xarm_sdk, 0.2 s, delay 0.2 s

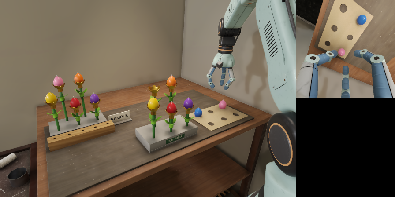R 277 -441 147, 0 0 -100, 92 -39 0, 49, tips 0 -32 147, 28 16 147, -28 16 147. Base. Camera 31 407 452, 57 -71 -41, -79 -62 -2
arm.set_servo_cartesian([276.6, -441.4, 146.6, -179.9, -0.2, 67.3])
arm.set_gripper_position(293)
arm.move_thumb(0.0, -32.4, 146.6)
arm.move_index(28.1, 16.3, 146.9)
arm.move_middle(-28.3, 16.1, 146.5)
base.move(0.0, 0.0, 0.0)

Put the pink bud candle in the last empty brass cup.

arm.set_servo_cartesian([262.1, -481.3, 87.2, -180.0, 0.1, 67.2])
arm.set_gripper_position(294)
arm.move_index(28.5, 16.4, 147.0)
arm.move_middle(-28.6, 16.2, 146.6)
